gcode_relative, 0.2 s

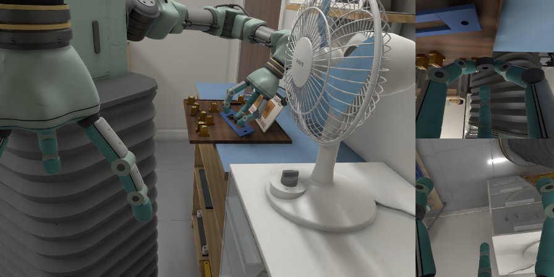R 383 -239 199, 0 0 -100, 0 100 0, 142, tips 0 -82 147, 71 41 147, -71 41 147. L 257 391 80, -44 -38 -82, 88 -38 -29, 35, tips 0 23 149, 19 -10 148, -28 -16 147. Base. Camera 638 -387 391, -47 78 -41, 84 54 5

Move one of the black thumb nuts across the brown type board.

T1 G91 G1 X0.3 Y-0.3 Z-0.2
T2 G91 G1 X-37.7 Y36.4 Z3.6 A0.2 B-0.8 C4.8 S19.4
